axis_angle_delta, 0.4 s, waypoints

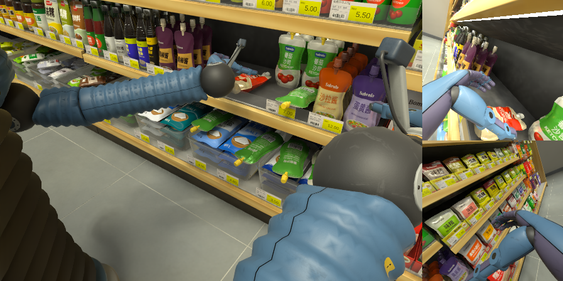R 797 -18 657, 45 86 -26, 89 -46 0, 116, tips 15 -27 139, 23 111 142, 6 111 142, -11 111 137. L 668 575 501, 73 59 -35, 61 -79 -7, 104, tips 15 18 141, 23 -100 142, 6 -101 142, -10 -102 138. Camera 468 -317 866, 10 81 -58, 99 -13 -2

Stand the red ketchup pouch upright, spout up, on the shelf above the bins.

right position: 0.0 0.0 0.0; rotation: 0.08 -0.98 0.16 0.1
left position: 2.0 1.3 -4.4; rotation: -0.54 0.84 0.09 27.0; gripper: 10.4; thumb: 0.0 0.0 0.0; index: 0.0 0.0 0.0; middle: 0.0 0.0 0.0; ring: 0.0 0.1 0.0
